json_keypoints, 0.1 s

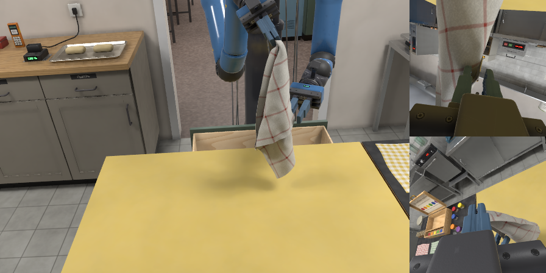R 602 -67 1250, 85 31 -44, 7 -88 -47, 2. L 603 -4 1025, 84 -49 -21, 50 86 0, 21. Base. Camera 1492 -210 1547, -84 -4 -54, -1 100 -7
{"right": {"points": [500.1, -103.7, 1302.6, 600.8, -56.9, 1255.6, 602.5, -76.6, 1245.0]}, "left": {"points": [501.3, 54.8, 1051.0, 613.0, 13.7, 1025.1, 592.2, -22.1, 1025.3]}, "base": [0.0, 0.0, 0.000]}

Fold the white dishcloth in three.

{"right": {"points": [500.1, -103.7, 1302.7, 600.7, -56.1, 1256.2, 602.5, -77.5, 1244.5]}, "left": {"points": [504.3, 54.8, 1050.4, 615.0, 12.0, 1024.7, 596.3, -20.2, 1024.8]}}
